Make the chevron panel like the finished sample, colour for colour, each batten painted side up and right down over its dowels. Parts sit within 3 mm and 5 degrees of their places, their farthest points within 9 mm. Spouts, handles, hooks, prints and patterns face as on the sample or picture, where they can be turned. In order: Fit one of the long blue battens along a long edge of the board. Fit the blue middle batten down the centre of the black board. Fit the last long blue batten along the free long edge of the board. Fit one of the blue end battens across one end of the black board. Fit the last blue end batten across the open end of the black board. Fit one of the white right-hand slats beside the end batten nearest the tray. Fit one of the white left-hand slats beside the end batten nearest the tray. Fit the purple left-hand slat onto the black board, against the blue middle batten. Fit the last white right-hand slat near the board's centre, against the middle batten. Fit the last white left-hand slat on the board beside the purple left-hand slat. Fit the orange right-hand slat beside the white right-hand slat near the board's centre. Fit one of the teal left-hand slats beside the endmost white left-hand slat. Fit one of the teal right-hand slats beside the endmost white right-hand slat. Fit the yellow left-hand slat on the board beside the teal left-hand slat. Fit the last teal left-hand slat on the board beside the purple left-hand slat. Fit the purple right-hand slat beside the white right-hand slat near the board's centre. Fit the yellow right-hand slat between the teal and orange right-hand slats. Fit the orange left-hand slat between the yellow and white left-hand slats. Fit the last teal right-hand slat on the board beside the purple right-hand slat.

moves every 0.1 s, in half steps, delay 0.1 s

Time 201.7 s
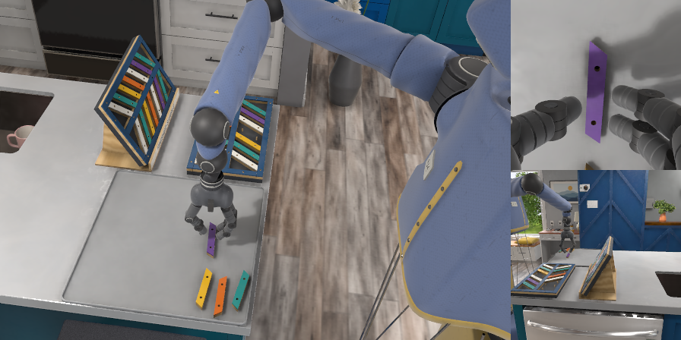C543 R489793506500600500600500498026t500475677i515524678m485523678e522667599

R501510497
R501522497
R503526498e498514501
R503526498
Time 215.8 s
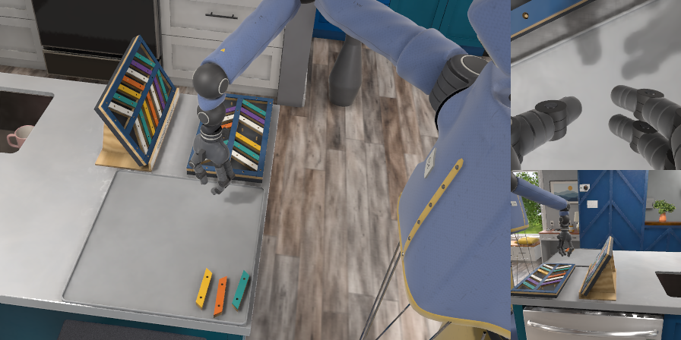C543 R486789544500600501584501446026t500475677i515523678m485524678e548665625

R501496389497486499500e438504443
R501496389500486500500e434504436
R502498391500486500500e434506429
R501496389498486501500e440506431
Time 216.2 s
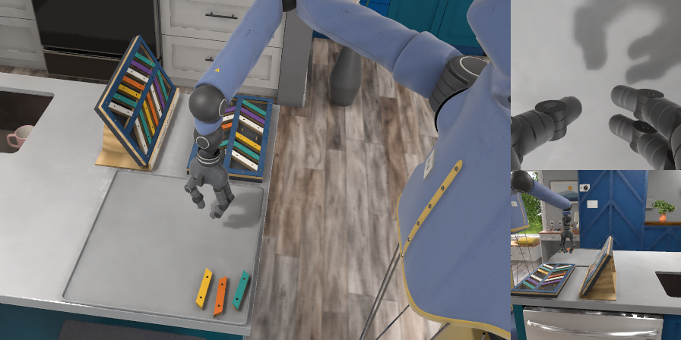C543 R486789523500600501589500454026t500475677i515523678m485524678e532665611

R501498389498486501500e440506423
R501498389500484500500e440508419
R501498389500486500500e445502419
R501498392498486501500e447472403
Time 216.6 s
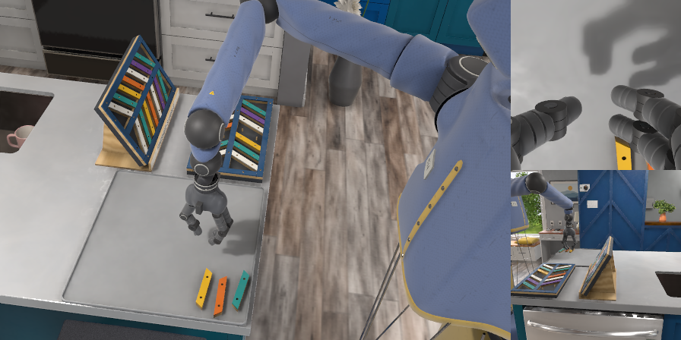C543 R486789496500600501594500466026t500475677i515523678m485524678e518666593

R501498392498486501500e451468401
R500500399500486500500e459492415
R502504407500488500500e465512421
R502508423500490500500e472516435
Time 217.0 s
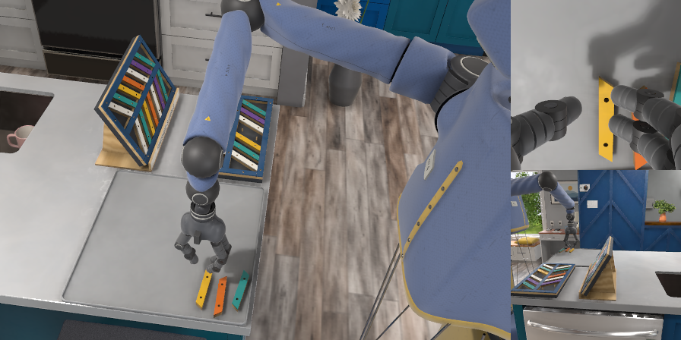C543 R485790472500600501597500476026t500475677i515523678m485524678e507661571

R501510442498492501500e483512457
R503514464
R504512482500498500500
R502506492
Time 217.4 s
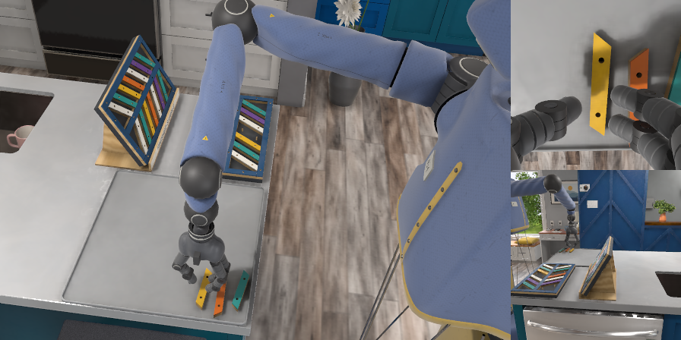C543 R485793462500600501598500481026t500475677i515523678m485524678e502663559

hold
hold
hold
R502510496
R502522496
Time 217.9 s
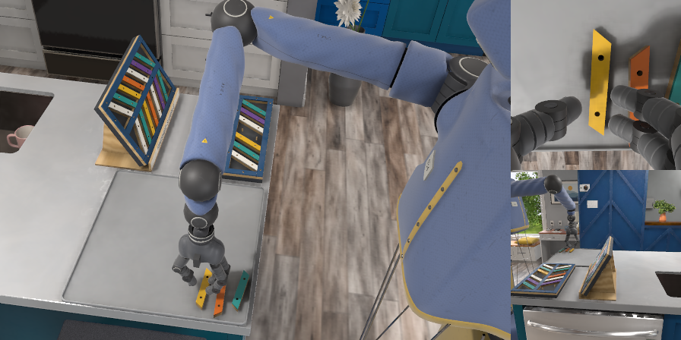C543 R485793461500600501598500481026t500475677i515523678m485524678e501664557

R503528498
R503526498498500501500
R503522498
R502516499
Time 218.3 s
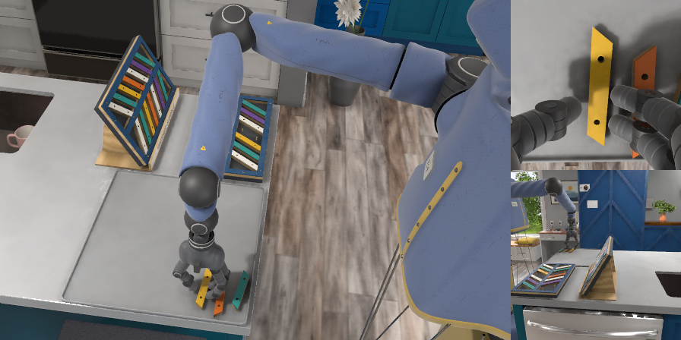C543 R486799461500600500598500481026t500475677i515523678m485524678e501669557

R501508497
Ri500501500
hold
hold
Rt500505500i500495500m500495500
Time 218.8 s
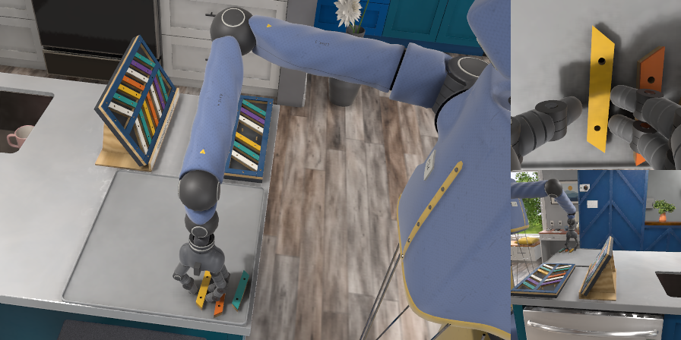C543 R485801461500600500598500481025t500475676i515523678m485524678e501670557

hold
Ri500495500m500495500
Rt500506500i500495500m500495500
Ri500495500m500495500
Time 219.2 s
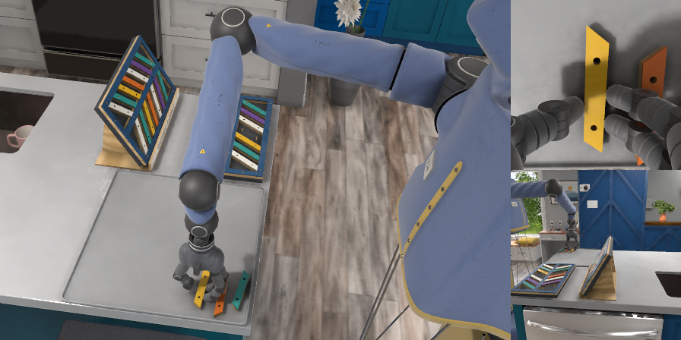C543 R485801461499600500598501481019t500477677i515518678m485519678e501670557

Rt500501500i500498500m500495500
Rt500507497i500497498m500497498
Rt500512495i500493497m500494497
Rt500517493i500490496m500492496
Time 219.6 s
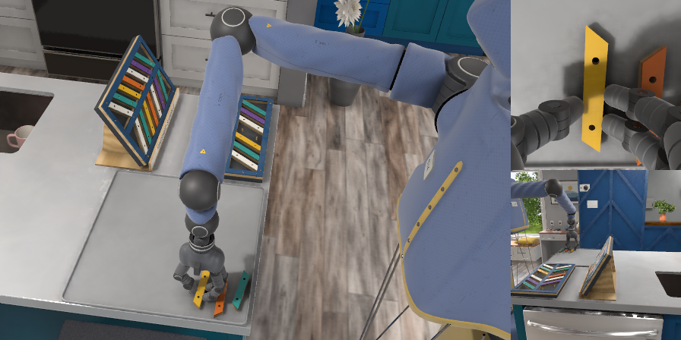C543 R485801461499600500598501481016t500478677i515516678m485516678e501670557

hold
Rt500514495m500491497
hold
hold
R504488500
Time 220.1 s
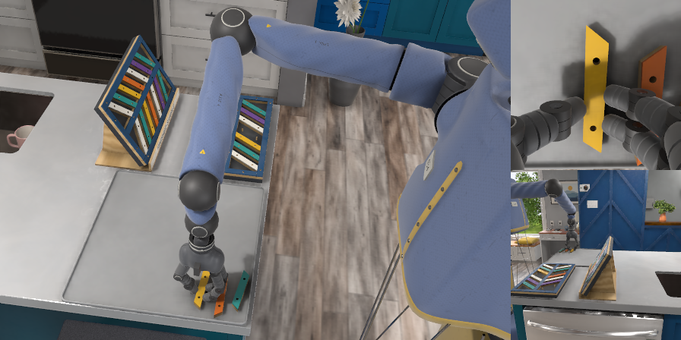C543 R485801461499600500598501481014t500479676i515516678m485516678e501670557

R505474502
R502460515502502499500
R500452532502506499500
R500456560500512500500e526470566
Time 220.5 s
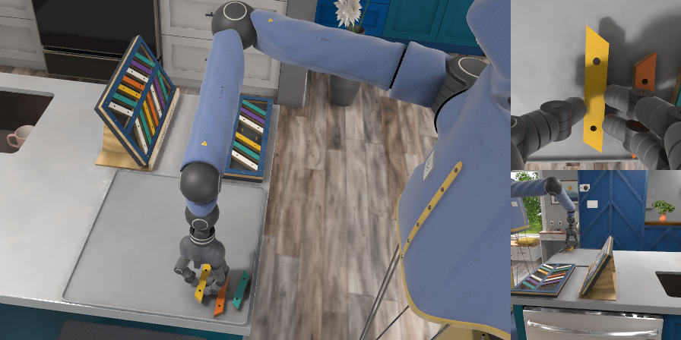C543 R486797463500600500598500480014t500480676i515516678m485517678e502667559

R500468585500514500500e535472581
R499480599500516500500
R500490601499518498500
R498496602502518499500
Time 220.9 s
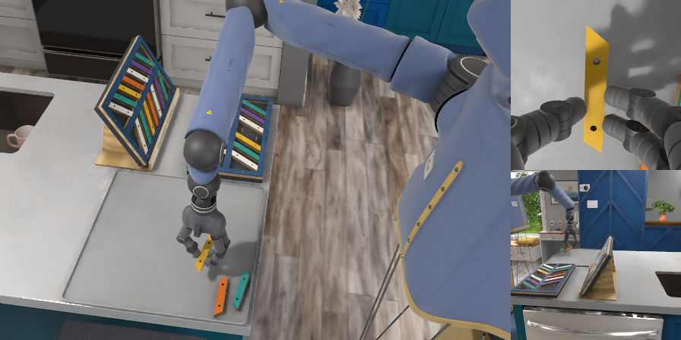C543 R485789483499600500595500469014t500480676i515516678m485517678e509661576

R499498604502518499500e551500586
R500498601502518499500e554496582
R501498603502518499500e557498580
R501498603502518499500e560504581
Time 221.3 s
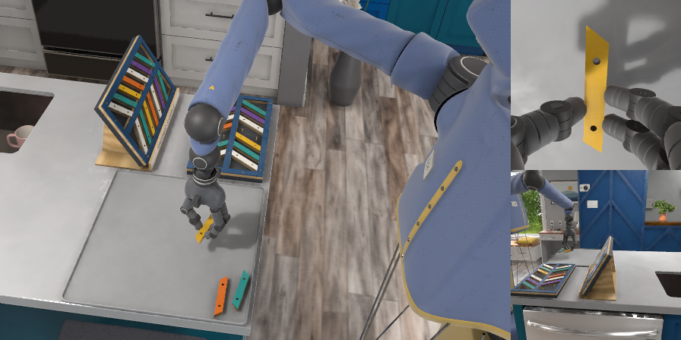C543 R485789507500600500590500456014t500480676i515516678m485517678e521661596

R499496604501518502500e563502575
R499498604501518502500
R500498601502518499500
R498496602502518499500
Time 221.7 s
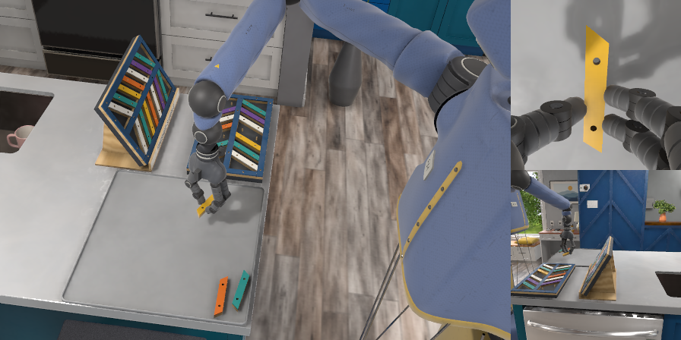C543 R484789531500600499583500444014t500480676i515516678m485517678e535661613

R499498604502518499500e562504557
R500498601503518501500e563500554
R498496602501518502500e562506548
R501498603500518500500e563510547
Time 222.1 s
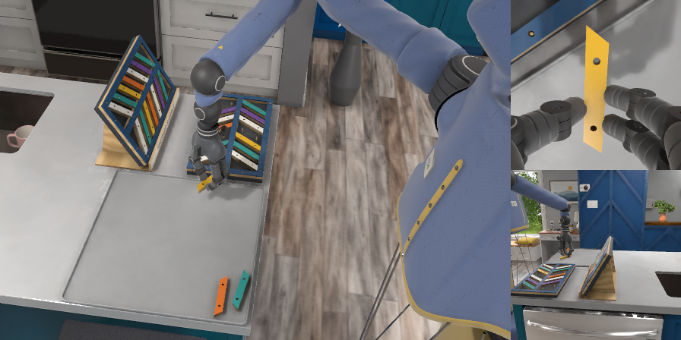C543 R483790554500600500574500432014t500480676i515516678m485517678e549662626

R501496603502518499500e557506539
R499496604503518501500e555506536
R497496600503518501500e554506534
R498498602503518501500e548506528
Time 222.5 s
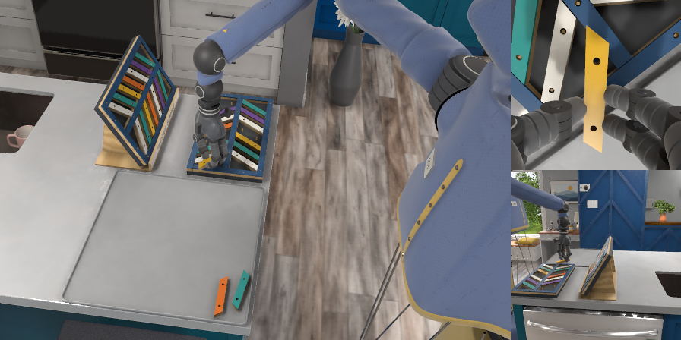C543 R483789578500600500564500423014t500480676i515516678m485517678e563663635

R500498601503518501500i500490496m500490496e547508526
R500498594500518500500e540508521
R499500588500516500500
R498502570503512501500
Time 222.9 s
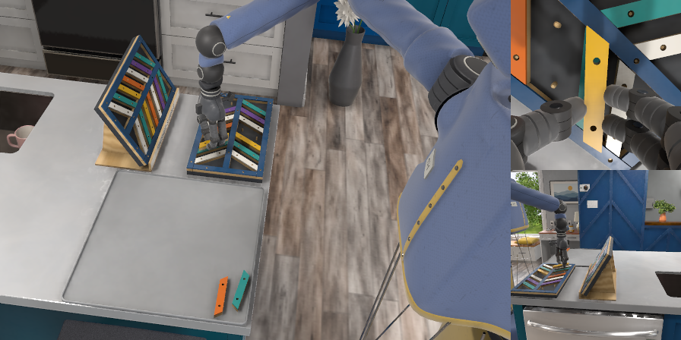C543 R483790601500600499552499415014t500480676i515516678m485517678e574664641

R500504553503510501500
R502506531
R502508515
R502506503503502501500
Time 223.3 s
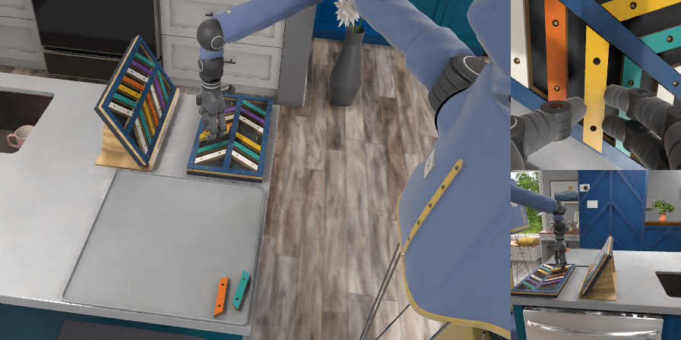C543 R482792612500600500547499412014t500480676i515516678m485516678e578666643

hold
hold
hold
R502500496498500501500
R504504495
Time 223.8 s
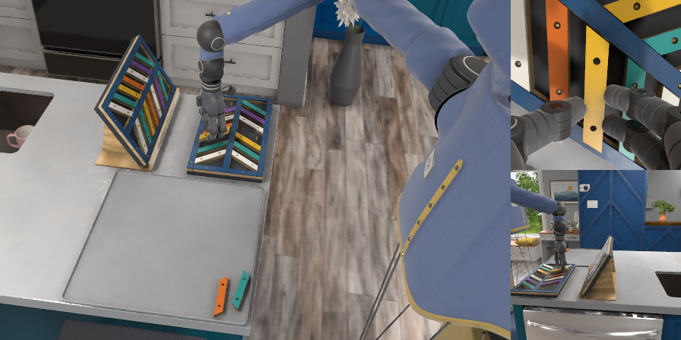C543 R482793612500600500546500411014t500480676i515516678m485516678e578666643

R505506497499500503500
R503506498
R503506498
R502506496
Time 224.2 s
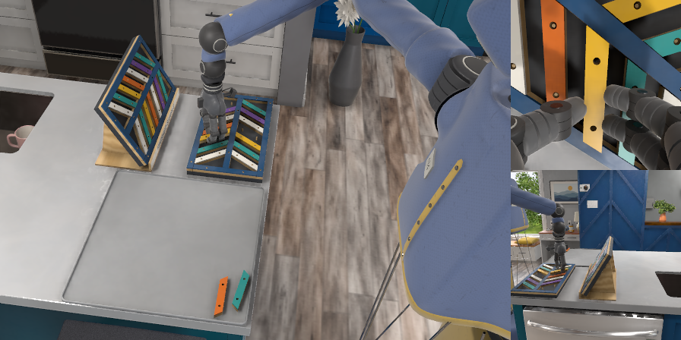C543 R483795612499600499546500411014t500480676i515516678m485516678e579667644

R501506497
R501506497
hold
hold
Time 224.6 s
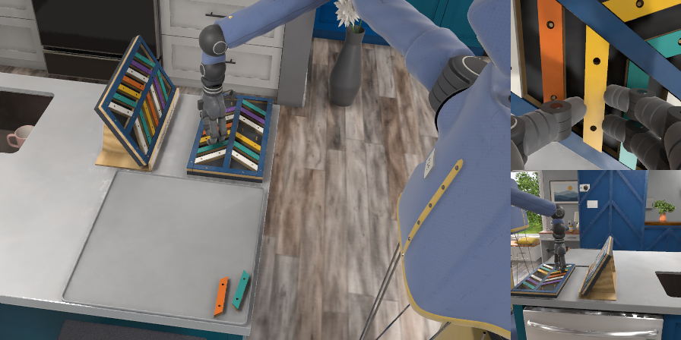C543 R483797612499600499546500411014t500480676i515516678m485516678e578668644

R501500497t500510497i500492497m500492497
Rt500503499i500497499m500497499
Rt500499500i500501500m500501500
Rt500498500i500502500m500502500
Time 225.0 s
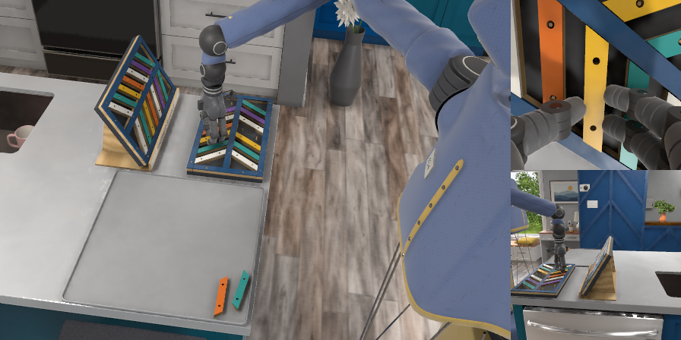C543 R483797612499600499546500411015t500479676i515516678m485517678e578668644

Rt500497500i500504500m500504500
Rt500496500i500504500m500504500
Rt500495500i500505500m500505500
Rt500494501i500505501m500505501
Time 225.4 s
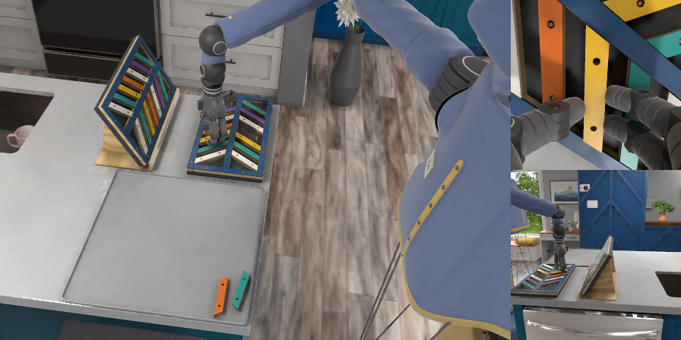C543 R483797612499600499546500411016t500479675i515517677m485518677e578668644

R502496496i500506501m500506501
R502478496t500493502i500506502m500506502
R503464501t500493502i500506502m500506502e505486502
R502468520t500498501e502486499
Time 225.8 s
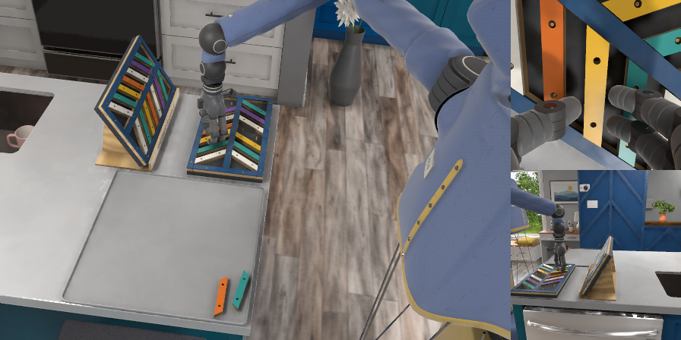C543 R483794612499600499547500411026t500473677i515522678m485523678e579668644

R501482534501500497500t500502500i500501500m500501500
R502494531
R499500519m500499500
R500510504t500501500
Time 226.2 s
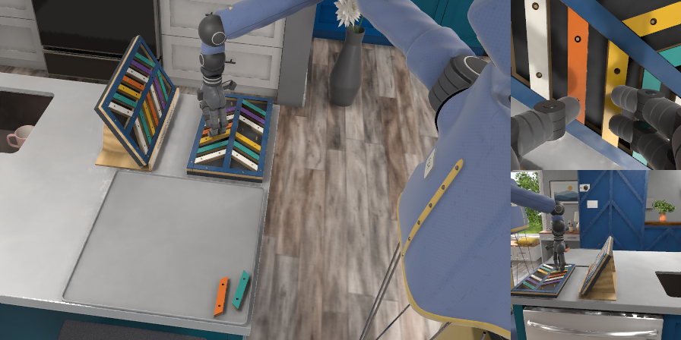C543 R483791618500600499547499412027t500474677i515523678m485524678e580665644

R501516497
R502516496
R503512498
R503510498m500501501
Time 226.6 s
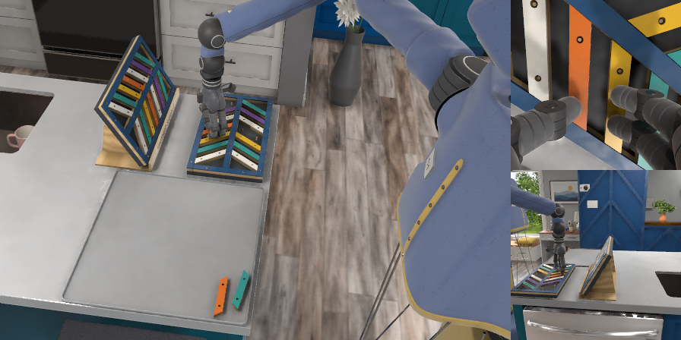C543 R482794618500600499547499412025t500475677i515523678m485522678e579667644

Ri500501501m500502501
hold
Rt500501499m500503501
R502506499
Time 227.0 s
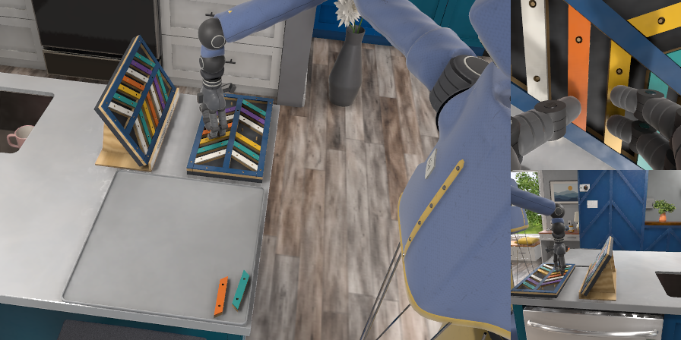C543 R482795618500600499547499412025t500474677i515523677m485522677e579667644

R502496499i500502502m500503502
R504484495503498501500t500501500m500503502
R507474475503496501500
R506468450503492501500i500499500m500499500
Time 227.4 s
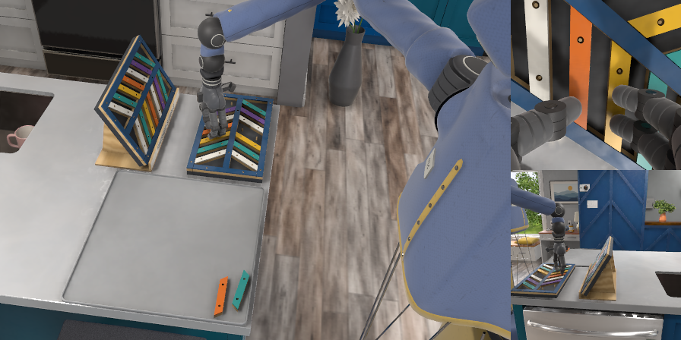C543 R482793618500600499547500412027t500475676i515525679m485525679e580667644

R509474423500488500500i500499499e481488490
R510484405500484500500e472490486
R510490396500482500500m500499499e465494483
R511496395499482498500e462498482
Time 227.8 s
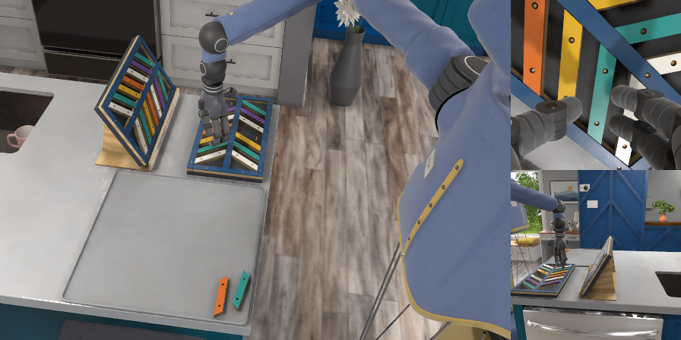C543 R484789600499600500556501417026t500476676i515524678m485524679e577664643

R511498393499482498500e455498477
R510498393500482500500e454496476
R512496392498480501500e452500472
R512496392497482499500e452498472
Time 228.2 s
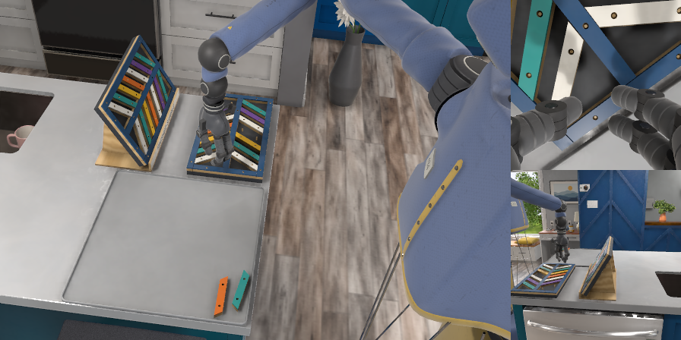C543 R486789577500600501567501426025t500476676i515524678m485523678e567662637

R512496392497482499500
R512498392499482498500
R510498393500482500500
R510498393498482501500e443498456
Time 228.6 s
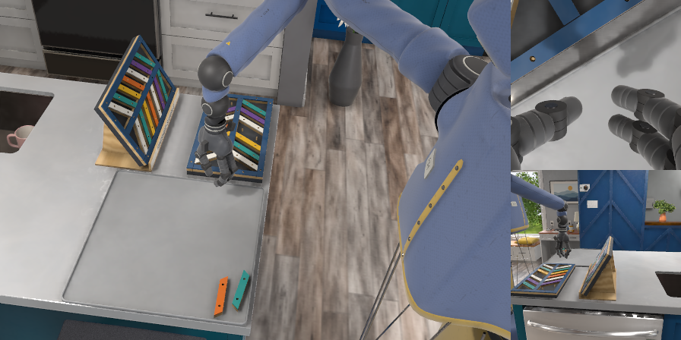C543 R488789553500600501577500436025t500476676i515524678m485523678e554662629

R510496393498480501500e438494448
R511494395499480498500e437500446
R513496394499482498500e438506443
R513498394500482500500e440504442
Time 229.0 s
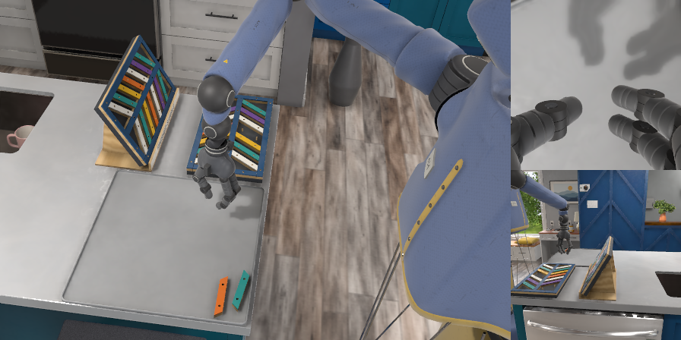C543 R490788530500600500586500448025t500476676i515524678m485523678e539660617

R510498393498482501500e440502435
R510496393498482501500e443502431
R512498392500482500500e441504425
R511498395500482500500e444506421
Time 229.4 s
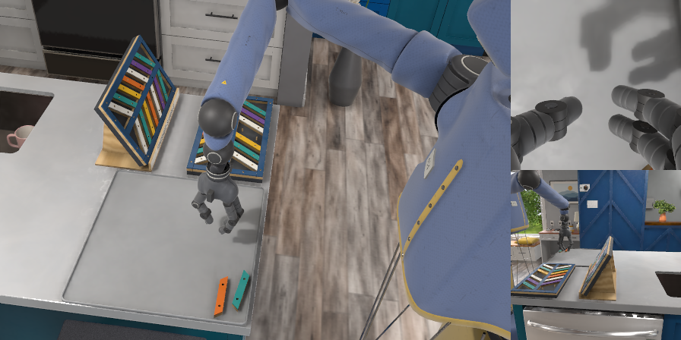C543 R493789506500600500592500461025t500476676i515524678m485523678e525660601

R511496395499482498500e447506419
R511496395497482499500e453506421
R510498393498482501500e454508416
R511500395500482500500e456508415
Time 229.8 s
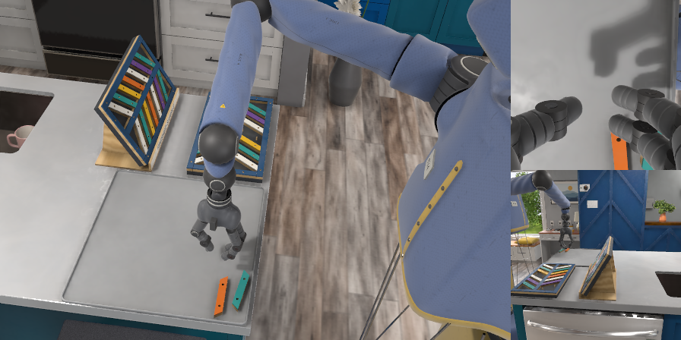C543 R495789482500600500597500474025t500476676i515524678m485523678e512660582

R511502402500482500500e462512416
R510504412498484501500e470510423
R509508426498488501500
R507510443498492501500
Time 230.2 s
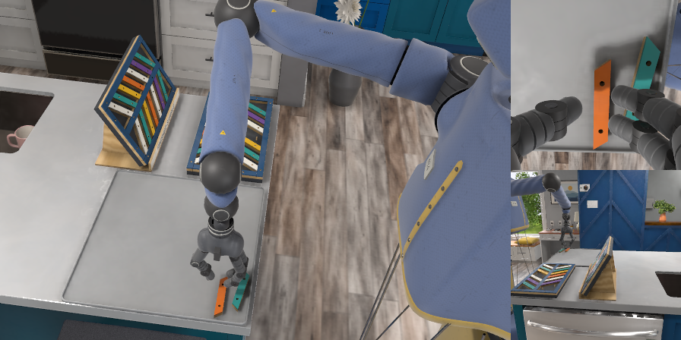C543 R497790462500600500599500487025t500476676i515524678m485523678e503662561

R505514465500494500500
R505514484
R503508494
R502500496498500501500
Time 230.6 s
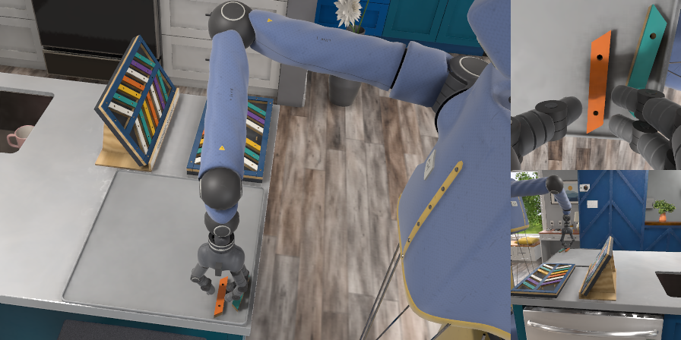C543 R497793455500600501600500490025t500476676i515524678m485523678e500664553

hold
hold
R501510497
R502524499
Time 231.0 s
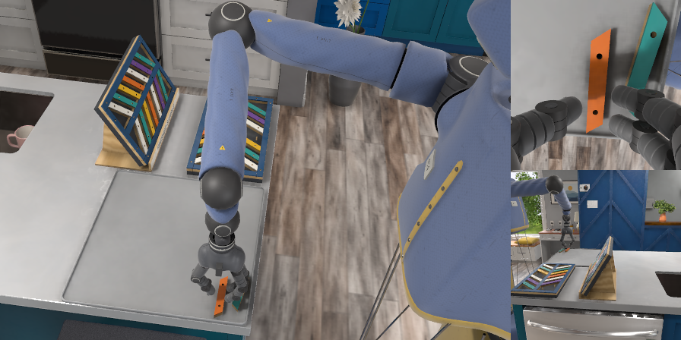C543 R497793455500600500600500491025t500476676i515524678m485523678e500665553

R502530499
R501528497
R502522496
R503514498
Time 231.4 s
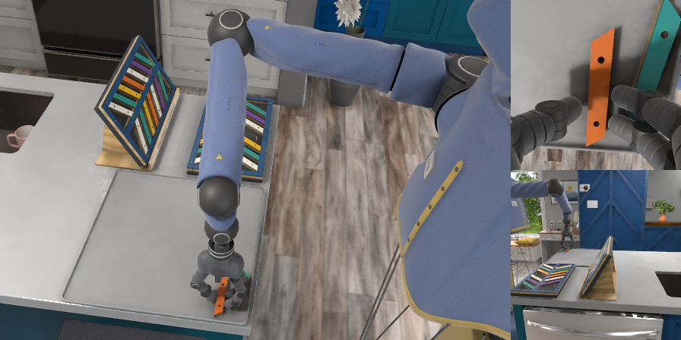C543 R497800455500600500600500490025t500476676i515524678m485523678e500670553

R502506499
hold
Rt500499500
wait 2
Rt500504500i500495500m500496500
hold
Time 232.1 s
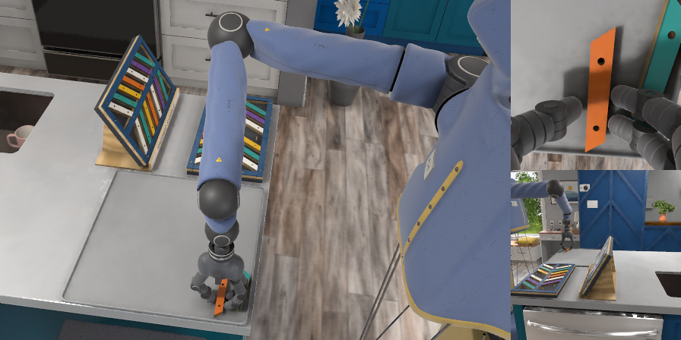C543 R497801455500600500600500490025t500476676i515523678m485523678e499671553

Ri500495500m500495500
Rt500504500i500495500m500495500
Rt500504500i500495500m500495500
Rt500500501i500499500m500499500
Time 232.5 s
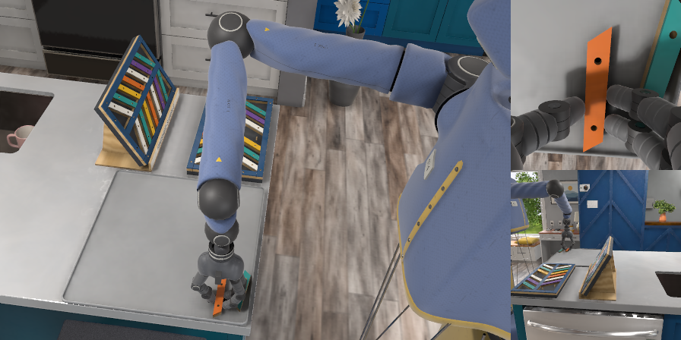C543 R497801455500600500600500490017t500478676i515518678m485518678e499671553

Rt500505498i500496498m500497498
Rt500510496i500493497m500493497
Rt500514494i500490496m500490496
hold
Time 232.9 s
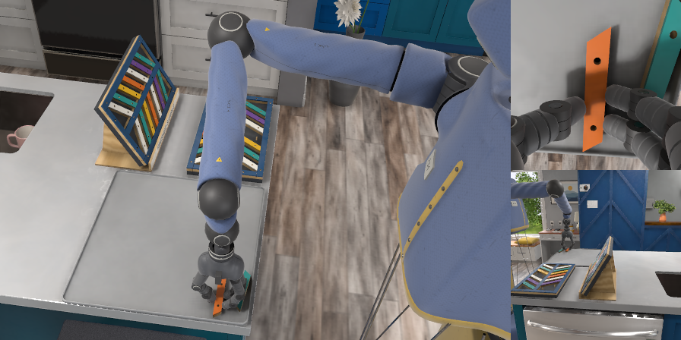C543 R497801455500600500600500490015t500479676i515517678m485517678e499671553

Ri500490496
hold
Rm500490497
R502496496
R502486496
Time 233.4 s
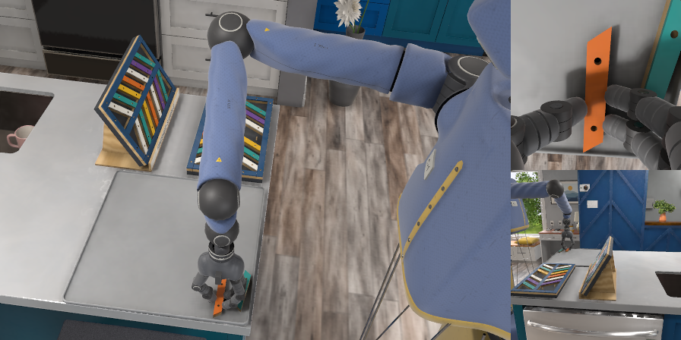C543 R497801455500600500600500490014t500480676i515517678m485517678e499671553

R501472502
R504458519500498500500e509464525
R507450537500494500500e517458546
R510456566500490500500e527466568
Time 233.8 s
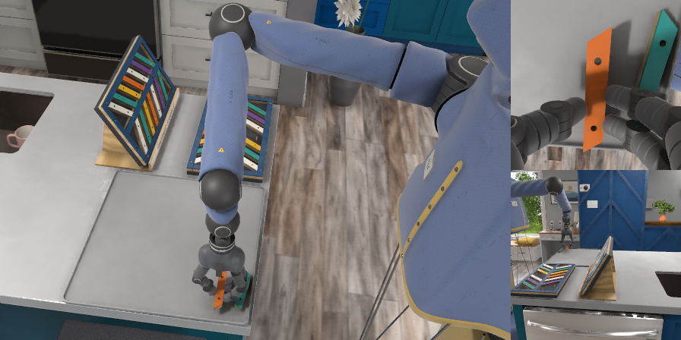C543 R498795458500600500600500492014t500480676i515517678m485517678e500667555

R512468590502486499500e535474590
R514482602502482499500e542482598
R513492603500482500500e548488601
R513496603500482500500e554492598
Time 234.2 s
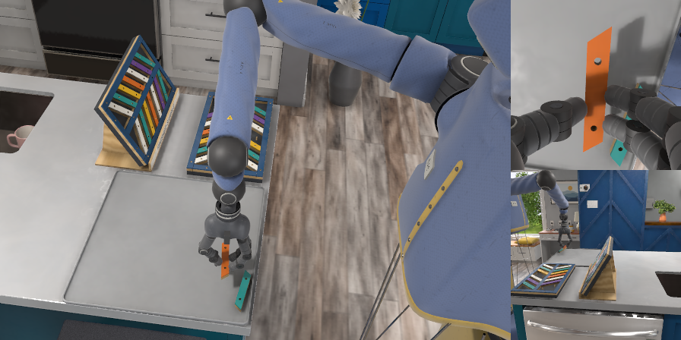C543 R500789479499600500600501503014t500480676i515517678m485517678e508660573

R515498604502482499500e557492596
R515498604502484499500e562496598
R514496605502484499500e568496595
R516498606502482499500e572498590
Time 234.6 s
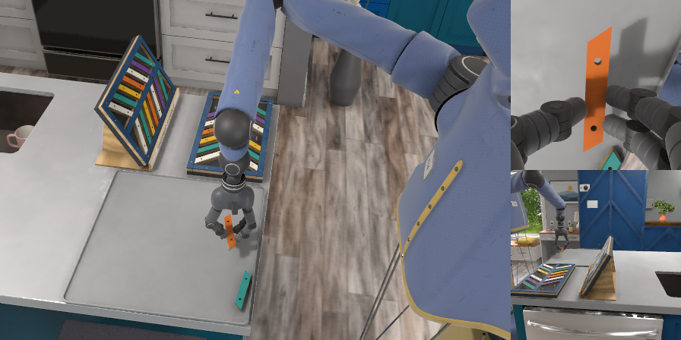C543 R503789503499600499599501517014t500480676i515517678m485517678e521658595

R515498604502482499500e576500590
R513496603500482500500e582498587
R514498602500482500500e585500581
R515498604502484499500e587504577
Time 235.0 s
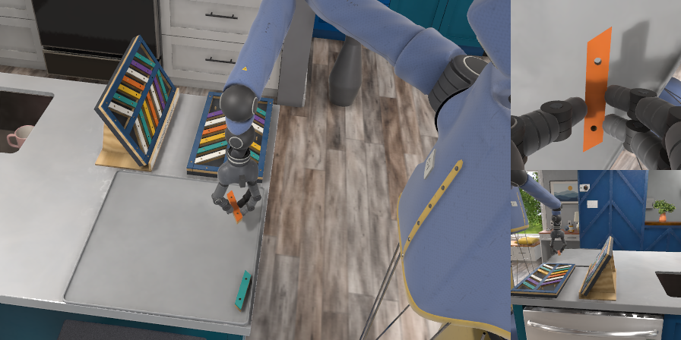C543 R506789527500600499595501531014t500480676i515517678m485517678e538657615

R514498602502484499500e586506571
R514498602502482499500e589504567
R513498603502482499500e590508562
R514496605503484501500e596510560
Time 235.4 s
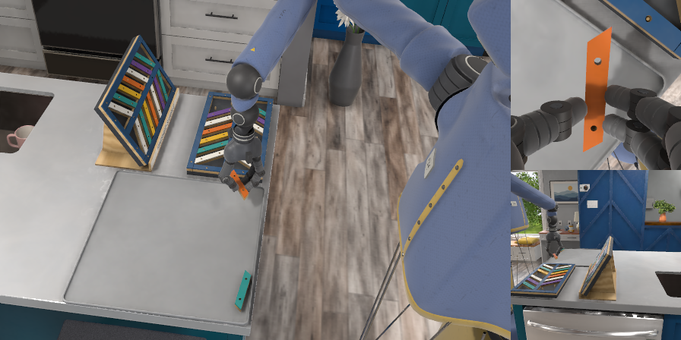C543 R509789551500600499590500543014t500480676i515517678m485517678e557657631

R515496604501484502500e593510551
R515498604500482500500e594512548
R514498602502482499500e584514539
R513496603503482501500e584516535
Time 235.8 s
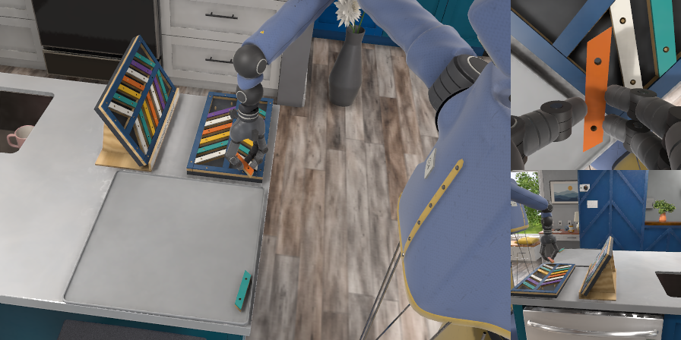C543 R511789575500600499584501555014t500480676i515517678m485517678e579659643

R512496606503482501500e585518532
R514498602502484499500e581532530
R513496601502484499500e577538526
R513500596502484499500e566528520
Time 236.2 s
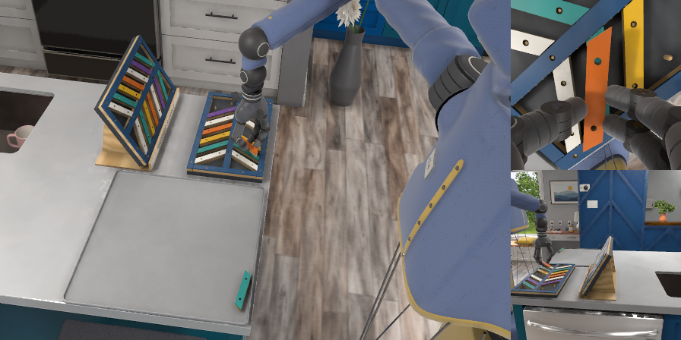C543 R514789599500600499575500566014t500480676i515517678m485517678e598664650

R512502585503486501500e551516513
R510502570503488501500
R509506552502490499500
R506508531502494499500
